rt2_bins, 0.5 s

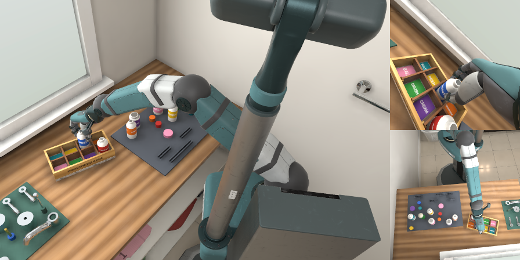R 318 668 93, -7 4 -100, 48 88 1, 33, tips 15 22 124, 24 70 125, 6 70 125. Base. Camera -402 282 1013, 67 -3 -75, 8 -99 11

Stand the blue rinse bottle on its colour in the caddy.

0 129 128 116 128 128 128 206 128 128 128 128 128 128 128 128 128 128 128 128
